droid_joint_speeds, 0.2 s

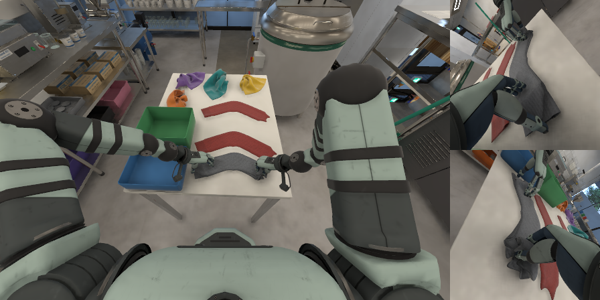R joints 122 -5 -22 124 -55 16 -68, 407 -156 816, 0 0 -100, 58 82 0, 2, tips 13 33 106, 18 48 107, 2 48 106, -11 40 102. L joints 117 34 30 117 4 2 -85, 429 101 814, 0 0 -100, -39 92 -1, 80, tips 12 7 104, 18 -86 105, 3 -86 105, -11 -86 103. Torso joints 690. Base. Head 0 56. Camera 124 1 1412, 56 0 -83, 0 -100 0

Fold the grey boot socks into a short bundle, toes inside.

[0.03, -0.01, 0.00, 0.01, 0.00, -0.02, 0.01, 1.00, 0.000, 0.000, 0.000, 0.000, 0.000, 0.000, 0.000, 0.000, 0.000, 0.000, 0.000, 0.000, 0.00, 0.00, 0.00, 0.00, 0.00, 0.00, 0.00, 0.01, 0.000, 0.000, 0.000, 0.000, 0.000, 0.000, 0.000, 0.000, 0.000, 0.000, 0.000, 0.000, 0.000, 0.000, 0.000, 0.00, 0.00, 0.00]
